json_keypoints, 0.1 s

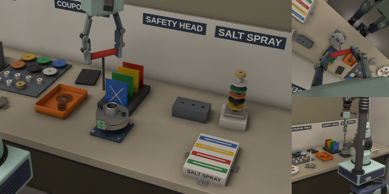R 401 -146 249, 1 1 -100, -80 60 0, 78. Base. Camera -578 -643 775, 80 30 -52, 37 -93 3
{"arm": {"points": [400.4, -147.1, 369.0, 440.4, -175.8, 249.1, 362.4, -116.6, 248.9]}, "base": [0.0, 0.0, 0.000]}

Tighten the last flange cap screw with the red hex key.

{"arm": {"points": [401.0, -138.7, 362.0, 444.2, -147.7, 242.0, 357.9, -129.1, 242.0]}, "base": [0.0, -0.1, 0.000]}
